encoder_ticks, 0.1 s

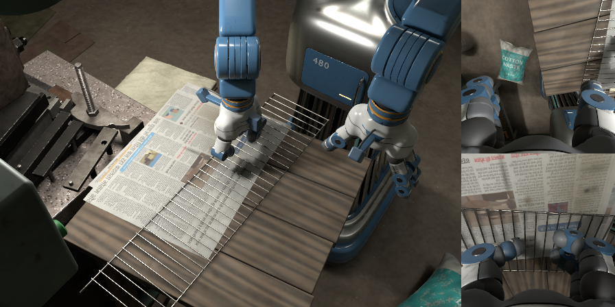R joints -6 66 21 61 -41 69 -144, 589 -14 44, -3 -1 -100, -100 0 3, 34, tips 0 -29 107, 15 28 109, -15 28 109. L joints -6 41 -13 72 -13 66 91, 572 240 154, 0 0 -100, 0 -100 0, 115, tips 0 72 116, 15 -71 117, -15 -71 117. Torso joints 160. Camera 1101 345 771, -51 -37 -77, -59 80 0
1982,2801,2283,2742,1577,2830,414,34,0,-29,107,15,28,109,-15,28,109,1985,2518,1904,2869,1903,2803,3085,115,0,72,116,15,-71,117,-15,-71,117,160

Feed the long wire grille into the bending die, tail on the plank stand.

1986,2814,2279,2738,1575,2819,417,34,0,-29,108,15,27,109,-15,27,109,1985,2518,1904,2869,1903,2803,3085,115,0,72,116,15,-71,117,-15,-71,117,160
